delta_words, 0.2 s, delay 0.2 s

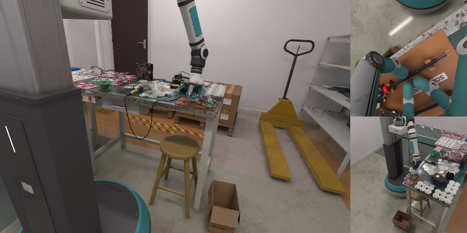R 101 279 868, -10 97 -24, 32 26 91, 14, tips 0 -15 133, 112 -37 130, 9 12 133, -9 12 133, -112 -36 130. Base. Camera 1047, 2 39 92, 100 -6 0

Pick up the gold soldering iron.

R up 31 tipaway 4 tipright 3t500500500i501500499m500500500r500500500l500500500 B500500500
